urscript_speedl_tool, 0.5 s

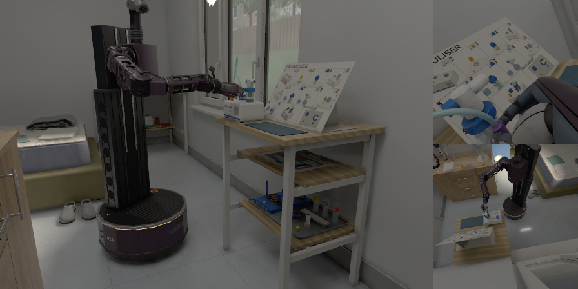R 112 103 1405, 63 33 71, 75 0 -66, 3, tips 12 28 104, 13 49 105, 6 37 53, -9 36 47, -18 35 42. Base. Camera 1024, 0 25 97, 100 1 0

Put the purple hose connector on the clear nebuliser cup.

speedl(in_tool([-0.021, -0.001, 0.010, 0.01, -0.06, 0.07]), a=5)
rq_move(255)
set_thumb([0.000, 0.000, 0.000])
set_index([0.000, 0.000, 0.000])
set_middle([0.000, 0.000, 0.000])
set_ring([0.000, 0.000, 0.000])
set_little([0.000, 0.000, 0.000])
set_base([0.000, 0.000, 0.000])
